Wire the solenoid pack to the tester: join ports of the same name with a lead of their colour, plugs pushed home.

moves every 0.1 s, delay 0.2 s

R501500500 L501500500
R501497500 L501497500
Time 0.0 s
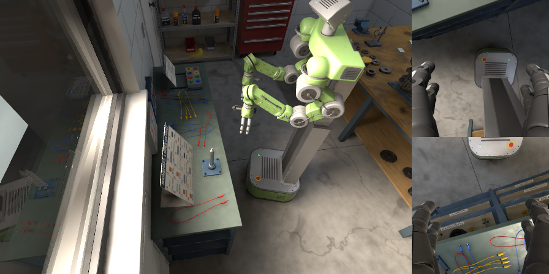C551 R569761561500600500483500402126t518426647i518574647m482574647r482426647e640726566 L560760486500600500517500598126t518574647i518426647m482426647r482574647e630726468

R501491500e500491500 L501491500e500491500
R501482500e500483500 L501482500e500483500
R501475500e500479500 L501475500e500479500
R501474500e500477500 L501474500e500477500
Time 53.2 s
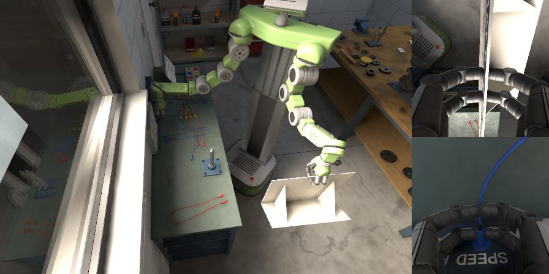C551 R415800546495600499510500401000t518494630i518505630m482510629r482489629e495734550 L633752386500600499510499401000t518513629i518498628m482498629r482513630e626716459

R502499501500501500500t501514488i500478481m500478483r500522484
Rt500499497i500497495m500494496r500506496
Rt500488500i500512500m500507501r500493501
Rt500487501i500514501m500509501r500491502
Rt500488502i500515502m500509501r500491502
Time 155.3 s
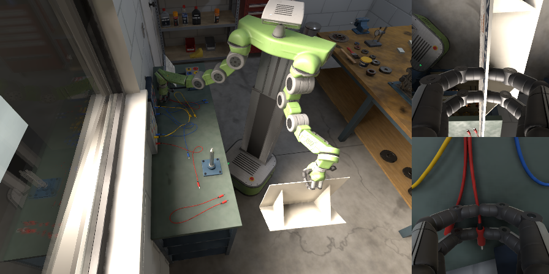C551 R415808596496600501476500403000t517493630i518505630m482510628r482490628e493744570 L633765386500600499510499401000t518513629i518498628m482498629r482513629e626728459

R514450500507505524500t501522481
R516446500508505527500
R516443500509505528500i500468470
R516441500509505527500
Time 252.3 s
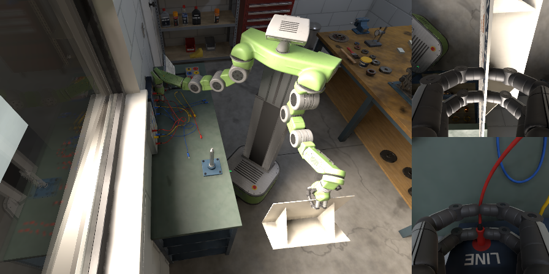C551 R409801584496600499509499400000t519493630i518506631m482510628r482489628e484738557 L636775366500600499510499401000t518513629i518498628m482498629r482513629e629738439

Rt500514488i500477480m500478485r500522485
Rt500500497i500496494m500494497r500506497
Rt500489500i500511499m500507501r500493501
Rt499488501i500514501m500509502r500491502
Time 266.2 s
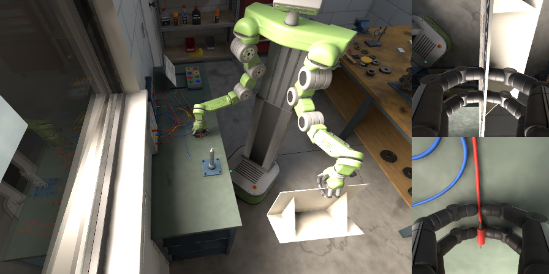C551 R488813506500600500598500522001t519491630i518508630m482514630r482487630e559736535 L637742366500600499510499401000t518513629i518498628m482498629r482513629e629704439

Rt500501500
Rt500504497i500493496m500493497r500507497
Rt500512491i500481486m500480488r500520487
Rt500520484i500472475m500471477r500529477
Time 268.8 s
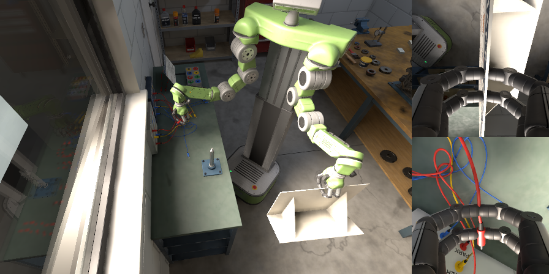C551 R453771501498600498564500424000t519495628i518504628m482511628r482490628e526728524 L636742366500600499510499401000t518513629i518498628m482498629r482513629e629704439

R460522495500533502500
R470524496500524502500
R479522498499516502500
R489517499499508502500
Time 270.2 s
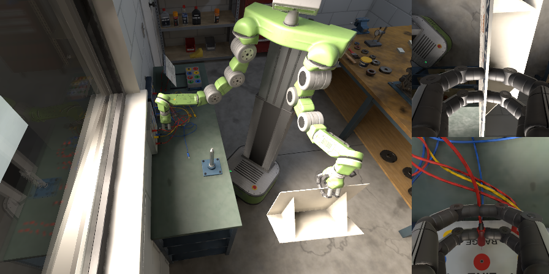C551 R433785498495600499514500401000t519495628i518504628m482511628r482490628e510728520 L636742366500600499510499401000t518513629i518498628m482498629r482513629e629704439

hold
R496499501
R492499500
R489499500
R489499500
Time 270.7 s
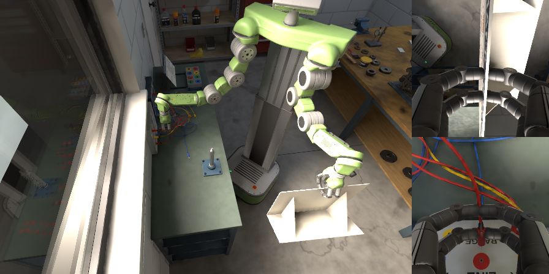C551 R431785497495600499514500401000t519495628i518504628m482511628r482490628e508728519 L637742366500600499510499401000t518513629i518498628m482498629r482513629e629704439

R491499500500500500500
R493499500
R494499500
R495499500
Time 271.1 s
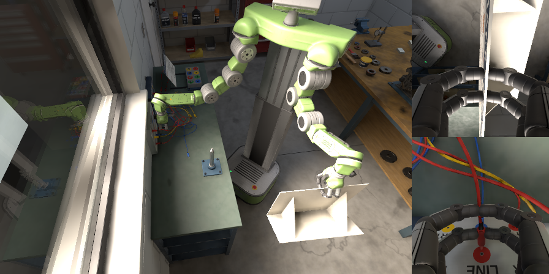C551 R427785497495600499514500401000t519495628i518504628m482511628r482490628e504725518 L636742366500600499510499401000t518513629i518498628m482498629r482513629e629704439

R494498500
R494497500
R495498500
R495498500
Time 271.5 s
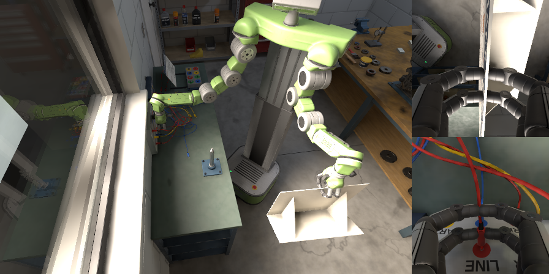C551 R424784497496600499514500401000t519495628i518504628m482511628r482490628e502724518 L636742366500600499510499401000t518513629i518498628m482498629r482513629e629704439

R494498500
R492497500
R491497500
R491498500
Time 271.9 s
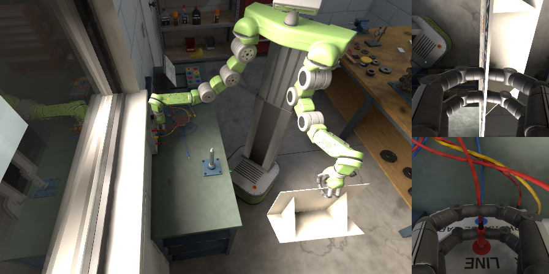C551 R423784496496600499514500401000t519495628i518504628m482511628r482490628e500723517 L637742366500600499510499401000t518513629i518498628m482498629r482513629e629704439

R490497500
R489497500
R489497500
hold
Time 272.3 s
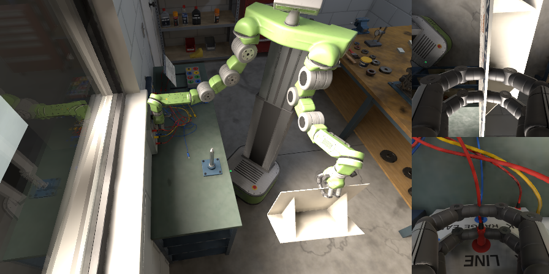C551 R421784496496600499514500401000t519495628i518504628m482511629r482490629e498721517 L637742366500600499510499401000t518513629i518498628m482498629r482513629e629704439

hold
R494497500
R498498501
R502498502
R503498502
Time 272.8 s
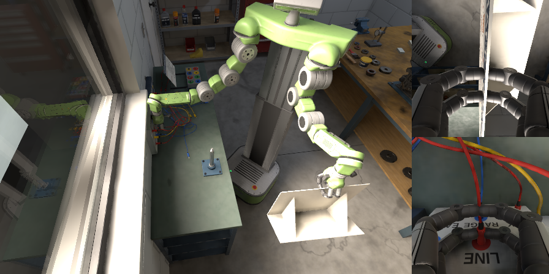C551 R421784496496600499514500401000t519495628i518504628m482511629r482490628e498722517 L637742366500600499510499401000t518513629i518498628m482498629r482513629e629704439

hold
hold
R502498501
Rt499518486
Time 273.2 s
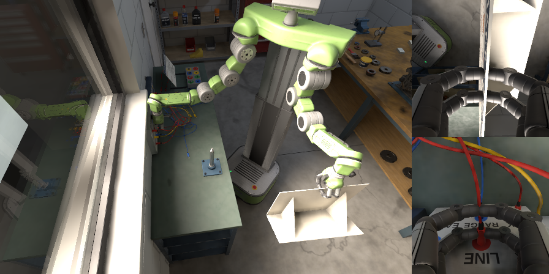C551 R421784496495600499514500401000t519495628i518504628m482511629r482490629e499722517 L636742366500600499510499401000t518513629i518498628m482498629r482513629e629704439

Rt499512491i500481485m500478485r500522485
Rt500498499i500499497m500494496r500505496
Rt500488502i500514502m500506501r500492501
Rt500486502i500517502m500508501r500490501
Rt500488503i500517503m500508502r500490502
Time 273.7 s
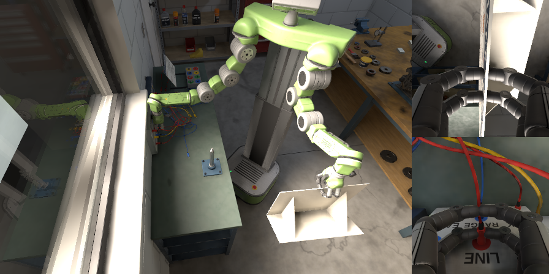C551 R422784496495600499514500401000t518492628i518505628m482512630r482489629e499722517 L636742366500600499510499401000t518513629i518498628m482498629r482513629e629704439

Rt500496501i500507501m500505501r500495501
Ri500501500m500501500r500499500
Rt500501500i500498500r500501500
Rt500501500
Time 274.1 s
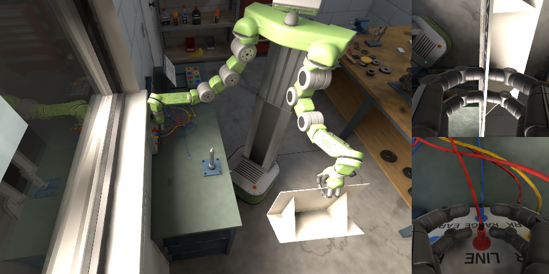C551 R422784496495600499514500401025t518480631i518521630m482520631r482480630e499722517 L636742366500600499510499401000t518513629i518498628m482498629r482513629e629704439

R501499501
R502496501 Lm500516487r500482487
R503492501
R504484501500500501500
R505475502500500503500
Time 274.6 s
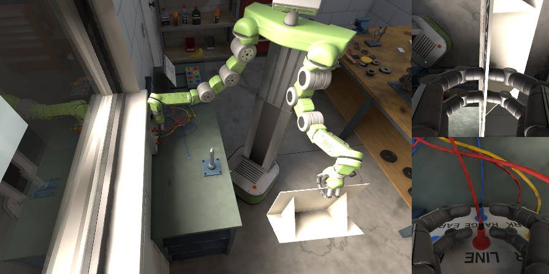C551 R422782496495600499514500401023t518481631i518519630m482520631r482481630e500722518 L636742366500600499510499401000t518513629i518498628m482498629r482513629e629704439

R505462501499500506500
R506453501499499508500
R509451497498494510500
R514455493498488509500
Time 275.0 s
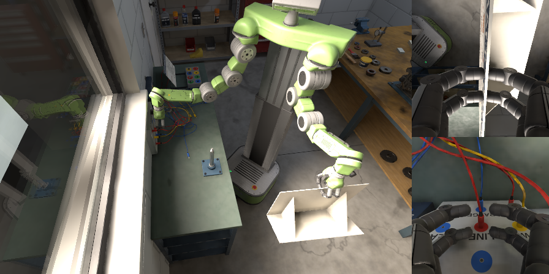C551 R424768496487599498515500401023t518481631i518519630m482520631r482481630e504723518 L636742366500600499510499401000t518513629i518498628m482498629r482513629e629704439

R522465486498479507500
R528476480499471504500
R536488474500463501500
R541495470500457499500
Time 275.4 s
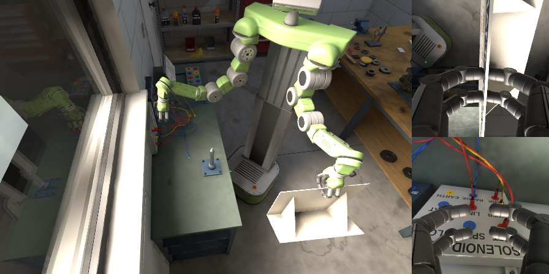C551 R432754491478597491541500409023t518481631i518519630m482520631r482481630e512724519 L637742366500600499510499401000t518513629i518498628m482498629r482513629e629704439

R544500468500454498500
R544500468501453499500
R543500468501453499500
R542502468501455499500
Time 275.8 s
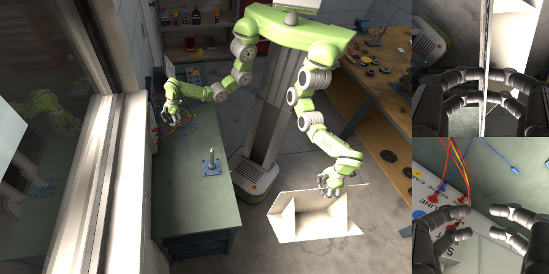C551 R449752477488597481587501450023t518481631i518519630m482520631r482481630e521724518 L636742366500600499510499401000t518513629i518498628m482498629r482513629e629704439

R538509472502460499500
R532518477504466499500
R524530483505475499500e507501495
R515541488506483500500e507506495
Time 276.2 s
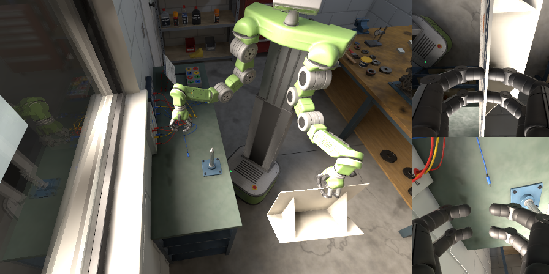C551 R465756465500598481600501505023t518481631i518519630m482520631r482481630e526722516 L637742366500600499510499401000t518513629i518498628m482498629r482513629e629704439

R508552494508492501500
R503558499508497502500
R500554501507500502500
R500546501506501502500
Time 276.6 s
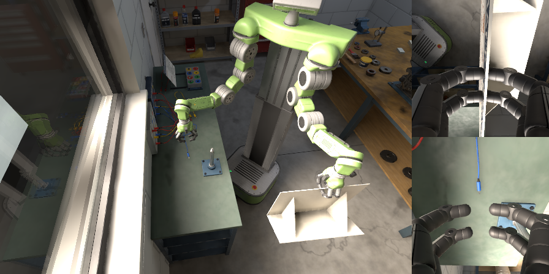C551 R470776462502600493598500522023t518481631i518519630m482520631r482481630e528726514 L637742366500600499510499401000t518513629i518498628m482498629r482513629e629704439

R500532501505501502500
R500520501
R500509501501500501500
hold
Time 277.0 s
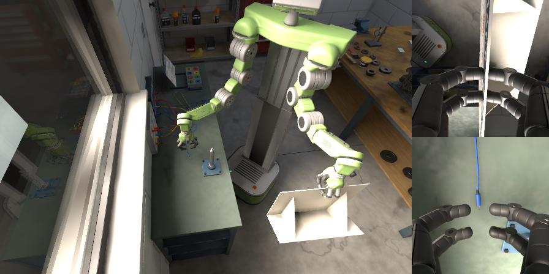C551 R469791462500600500598500521023t518481631i518519630m482520631r482481630e528730512 L636742366500600499510499401000t518513629i518498628m482498629r482513629e629704439

hold
hold
hold
R499499501
hold
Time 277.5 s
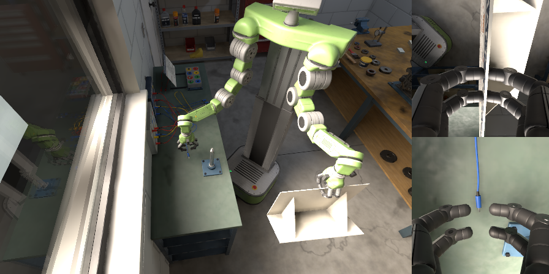C551 R470792462500600500598500521023t518481631i518519630m482520631r482481630e528730512 L637742366500600499510499401000t518513629i518498628m482498629r482513629e629704439

hold
hold
R499505504
R498512507500499500500
R497523510499498500500
